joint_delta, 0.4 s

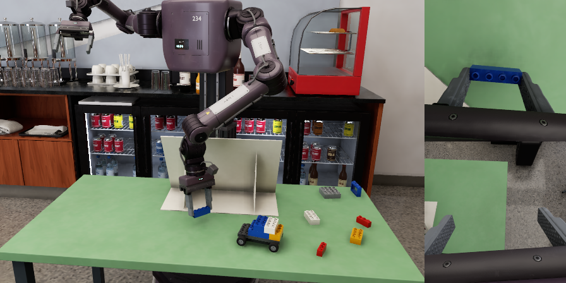R joints 90 128 -61 136 -66 29 -95, 345 -396 545, 60 28 -75, 46 -89 4, 110. L joints 53 33 -96 76 -59 -33 12, 438 201 55, 8 16 -98, 89 -45 0, 62. Torso joints 860. Base. Camera 1428 721 633, -86 -42 -29, -44 90 1

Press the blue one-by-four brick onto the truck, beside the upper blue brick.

L529630566573414540615489 B500500500
